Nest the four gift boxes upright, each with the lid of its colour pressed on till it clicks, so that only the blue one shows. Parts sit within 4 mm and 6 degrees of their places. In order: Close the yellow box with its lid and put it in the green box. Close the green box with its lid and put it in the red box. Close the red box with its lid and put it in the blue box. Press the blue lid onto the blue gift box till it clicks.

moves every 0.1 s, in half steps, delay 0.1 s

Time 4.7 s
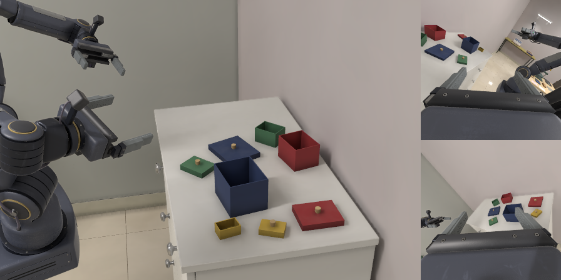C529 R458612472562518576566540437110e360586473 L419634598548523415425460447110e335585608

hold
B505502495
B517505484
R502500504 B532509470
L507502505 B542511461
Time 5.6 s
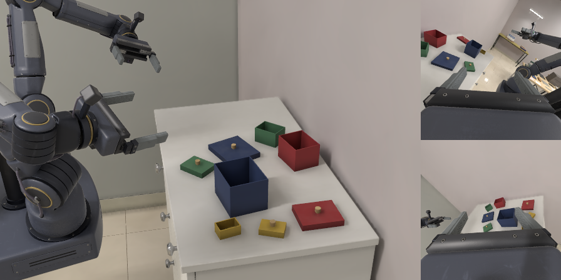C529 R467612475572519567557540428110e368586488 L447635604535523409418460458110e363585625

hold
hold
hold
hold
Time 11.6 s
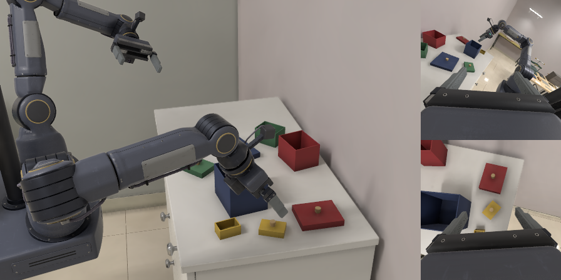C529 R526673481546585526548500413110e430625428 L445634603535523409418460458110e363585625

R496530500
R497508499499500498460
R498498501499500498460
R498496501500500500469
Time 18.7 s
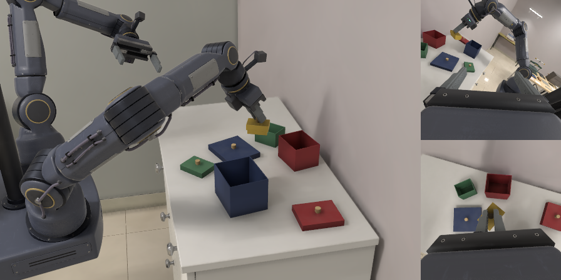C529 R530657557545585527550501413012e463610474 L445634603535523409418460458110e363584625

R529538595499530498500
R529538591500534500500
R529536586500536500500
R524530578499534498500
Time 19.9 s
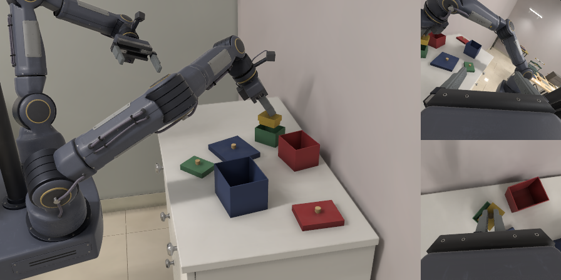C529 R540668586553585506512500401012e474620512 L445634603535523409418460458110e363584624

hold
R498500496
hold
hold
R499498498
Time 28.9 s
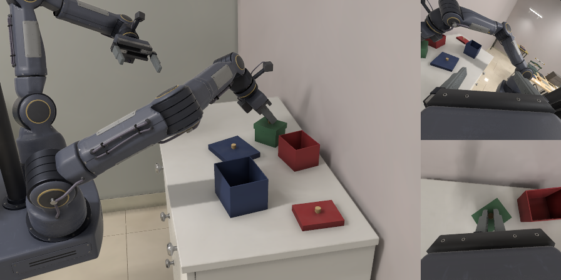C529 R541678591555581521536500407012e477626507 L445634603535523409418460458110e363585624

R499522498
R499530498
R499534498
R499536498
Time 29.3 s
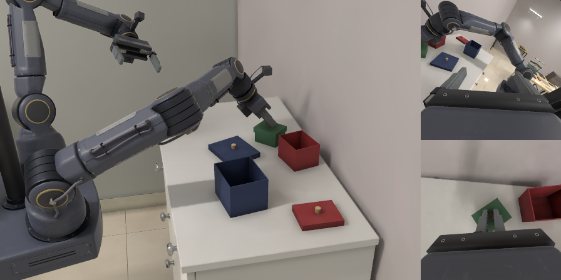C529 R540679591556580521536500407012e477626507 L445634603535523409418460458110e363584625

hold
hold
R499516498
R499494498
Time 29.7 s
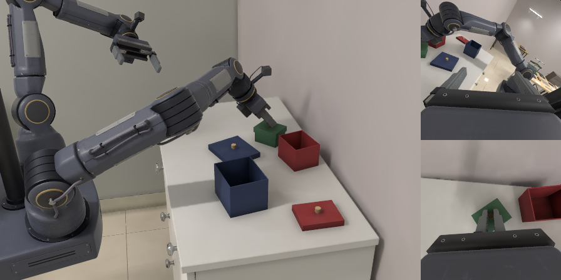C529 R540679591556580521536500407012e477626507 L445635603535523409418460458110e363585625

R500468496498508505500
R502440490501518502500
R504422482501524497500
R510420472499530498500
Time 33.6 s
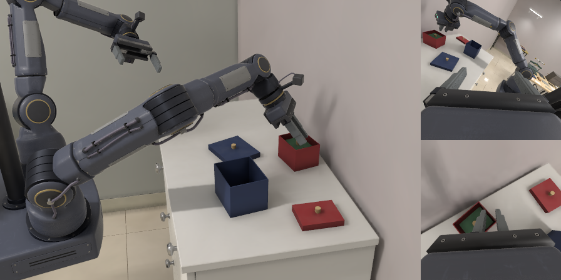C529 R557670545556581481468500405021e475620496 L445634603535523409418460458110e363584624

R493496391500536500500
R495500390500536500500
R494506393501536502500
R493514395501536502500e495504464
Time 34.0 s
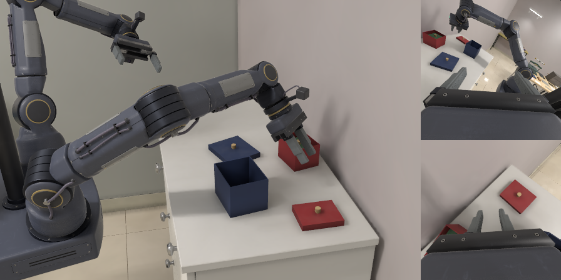C529 R556670518548581466442500419036e471616485 L445634603535523409418460458110e363584625

R494520397500536500500e499510467
R494526411500532500500
R496526430500526500500
R495516460498516501500
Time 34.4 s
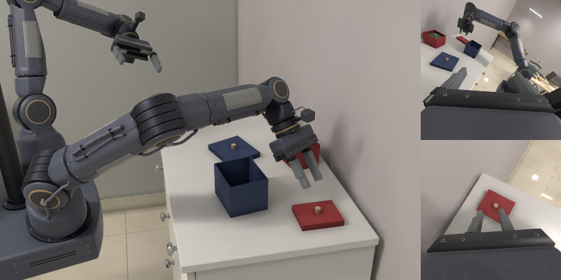C529 R555676499538581456424500435036e470617478 L445634603535523409418460458110e363585624

hold
hold
R498498501
hold
R505512493
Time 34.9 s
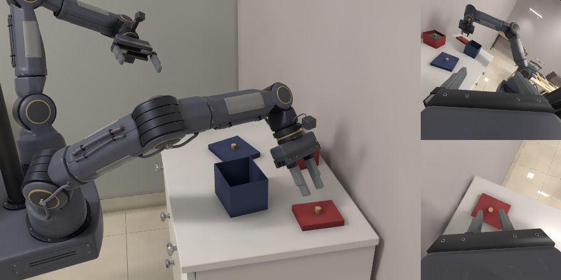C529 R554677497536581454422499437036e470618478 L445634603535523409418460458110e363585624

R517532480
R518546475
R513546482
R503532492
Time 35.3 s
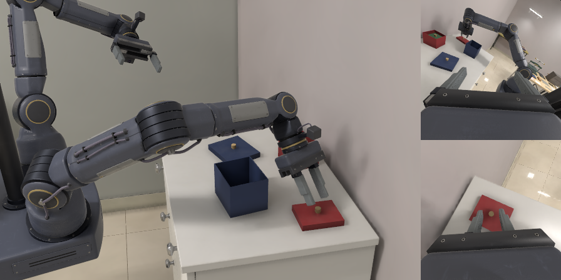C529 R557683494536581454422499437036e472621477 L445634603535523409418460458110e363585624

R499514498
hold
hold
R497496499502500499464
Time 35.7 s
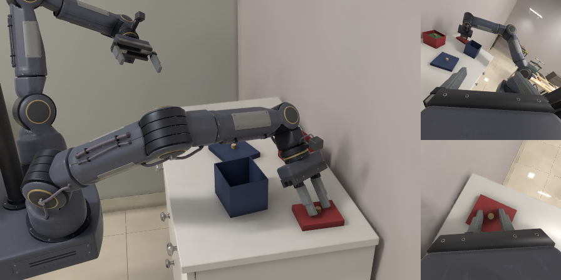C529 R558687493536581454422499437036e473623477 L445634603535523409418460458110e363585624

hold
R497498499
hold
hold
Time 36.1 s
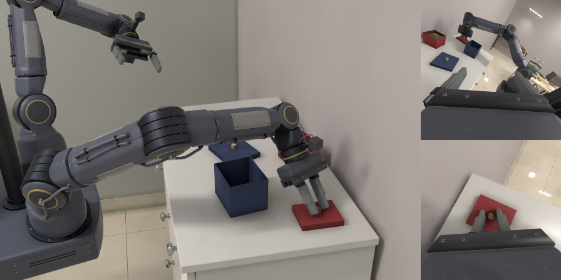C529 R558687493537581455422500437013e473623477 L445634603535523409418460458110e363585624

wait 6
R498498501
hold
hold
hold
R497480520499486498500
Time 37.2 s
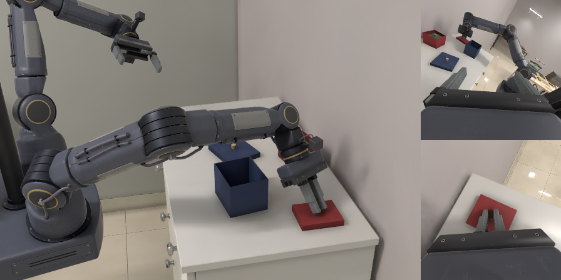C529 R558687493537581455422500437012e473623477 L445634603535523409418460458110e363585624

R496460540499472498500
R496454549500466500500
R497458551500464500500
R497462551500464500500
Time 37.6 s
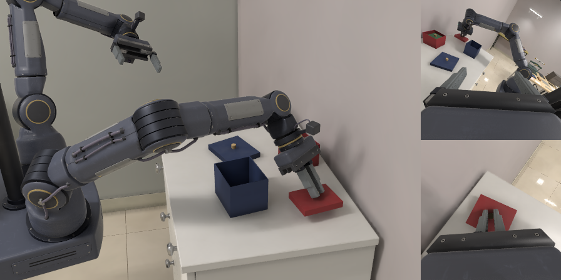C529 R558679503547581464439500421012e470618476 L445634603535523409418460458110e363585624

R497464551500464500500
R497466551500464500500
R497468551500464500500
R497472551500462500500
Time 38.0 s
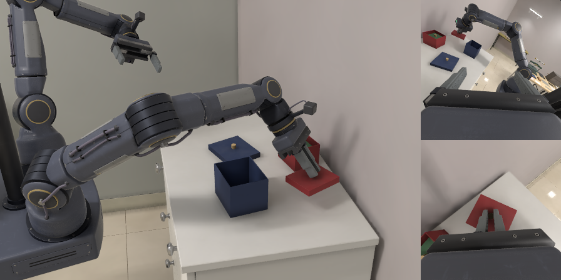C529 R558672514555581478463500407012e467615476 L445634603535523409418460458110e363585624

R496476549500464500500
R494478546502464499500
R495480547502462499500
R495482543500464500500
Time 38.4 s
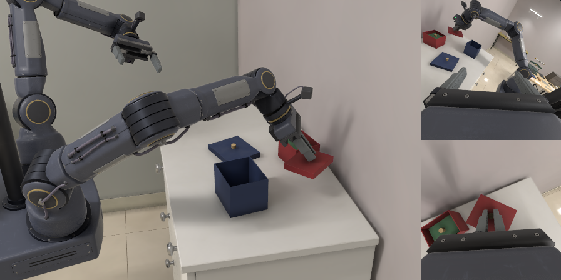C529 R557667525559581495491500400012e466614474 L445634603535523409418460458110e363585624

R493486544500464500500e508512494
R493486544500464500500e509516491
R494490541500464500500
R495492539500464500500
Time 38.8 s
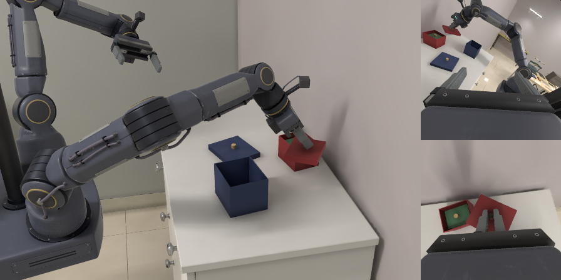C529 R557665535558581510518499402012e468617473 L445634603535523409418460458110e363584624

R495492539502464499500
R492494538503464501500
R492498533500464500500
R494498532500464500500
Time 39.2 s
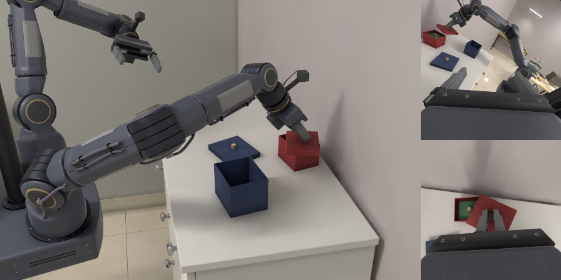C529 R556664543553581526545500410012e470621472 L445634603535523409418460458110e363584624

R491500531500464500500
R492502529500464500500
R492504524500464500500
R492504524500462500500
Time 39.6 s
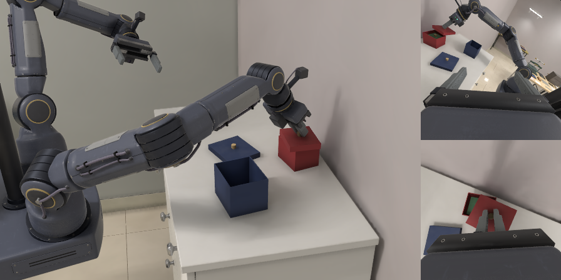C529 R555664549545581538564500424012e473625472 L445634603535523409418460458110e363584624

R492504520502464499500
R493502513502478499500
hold
hold
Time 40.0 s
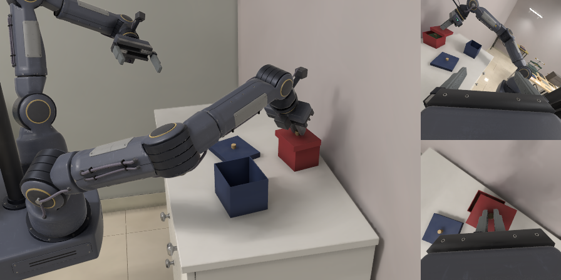C529 R554665552536581547579500439012e476631473 L445634603535523409418460458110e363584624

hold
R506504524498500501500
R511510548
R510514549
R507516530
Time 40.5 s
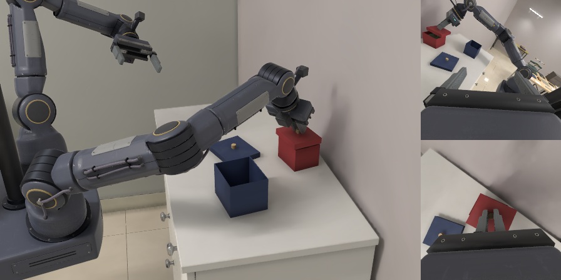C529 R556667559535581546579500439012e479632480 L445634603535523409418460458110e363585624

R503518514
R499518503
R497520499
R497524499
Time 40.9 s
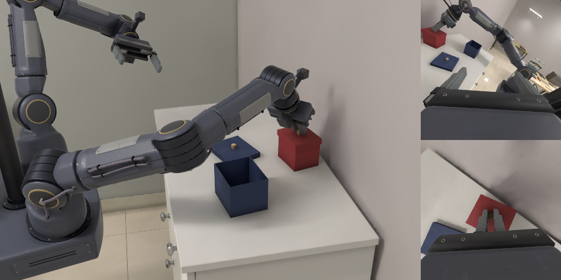C529 R557671562536581546579500438012e479634481 L445634603535523409418460458110e363584624

R497524499
R497522499
R497530499
R498536501
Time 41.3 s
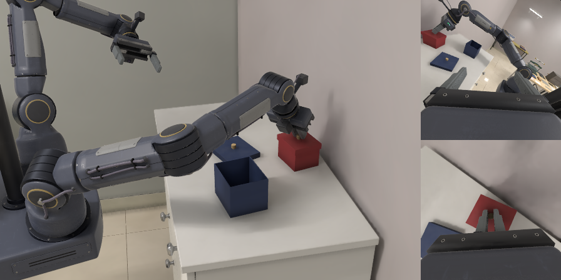C529 R557674562537580547579500438012e480635480 L445634603535523409418460458110e363584625

hold
hold
R498516501
R496496497
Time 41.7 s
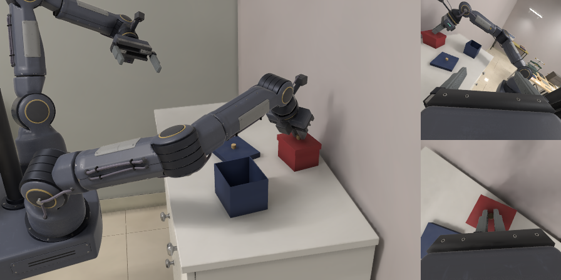C529 R557674562537580547579500438012e480636480 L445635603535523409418460458110e363585625

R485474480
R473454460498500501500
R464438442500502500500
R459436433500502500500
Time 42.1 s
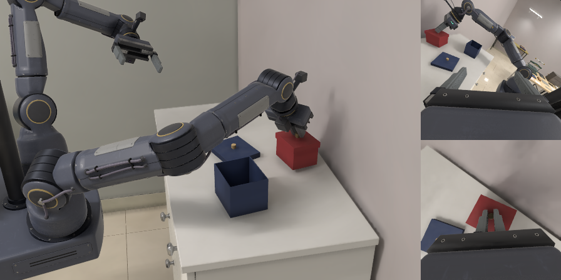C529 R553668556536581546579500438012e475630473 L445634603535523409418460458110e363585624

R457438430500502500500
R456444428
R454448427500502500500
R453452425
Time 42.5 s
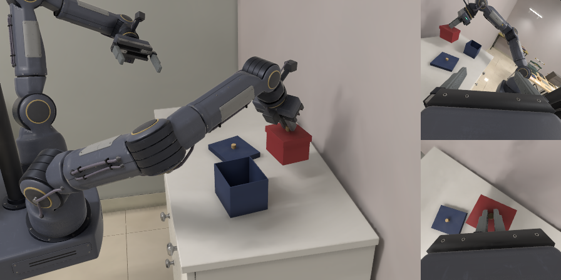C529 R545657543537581545578500437012e468623463 L445634603535523409418460458110e363585624

R453456421502502499500
R452464419502502499500e440484441
R450474420500504500500
R453482421
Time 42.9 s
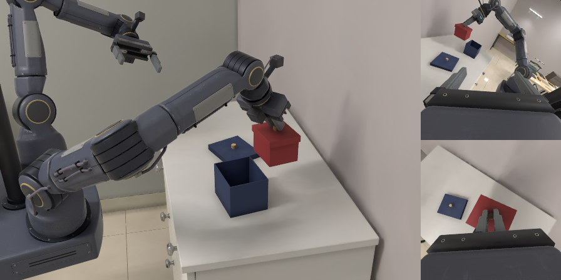C529 R533647524538581545576500435012e450617447 L445634603535523409418460458110e363585625

R457494430500502500500
R464504444502502499500
R479504468
hold
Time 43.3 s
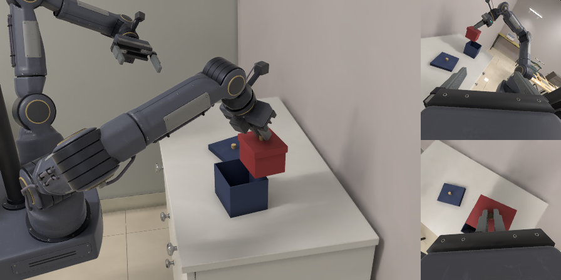C529 R525647510540580545575500434012e439616439 L445634603535523409418460458110e363585625

hold
hold
R497498499500502500500
R494498501
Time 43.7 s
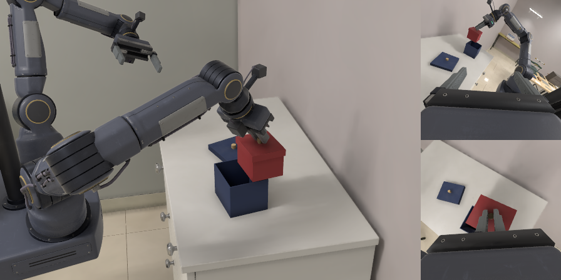C529 R525647510540580545575500434012e439616439 L445634603535523409418460458110e363585625

R476500510
R457504522
R453508522
R460510518
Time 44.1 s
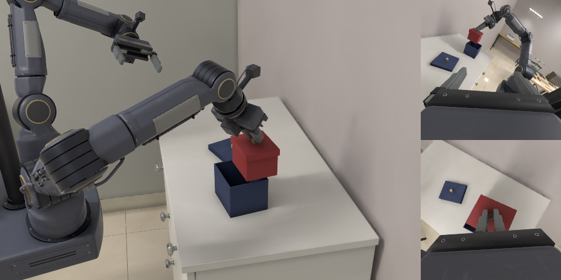C529 R519648513540580544574500433012e435614438 L445634603535523409418460458110e363585625

R472512515
R480516510
R488534504
R494550501
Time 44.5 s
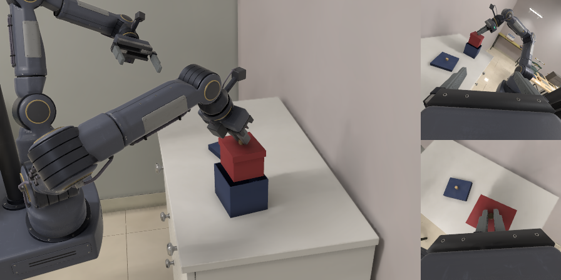C529 R514651516540580544574500433012e433614437 L445634603535523409418460458110e363585625

R497558499
R497560499
R497560499
R498556501
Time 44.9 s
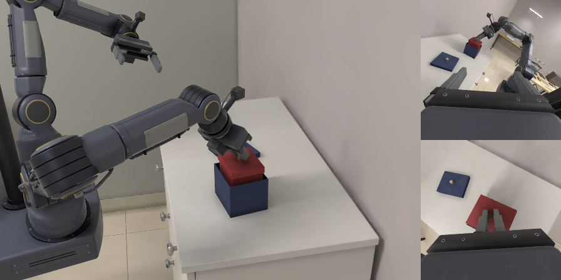C529 R514665516540580545574500433012e434617435 L445634603535523409418460458110e363585625

R498542501
R497524499500500500510
R497508499500500500509
R497500499
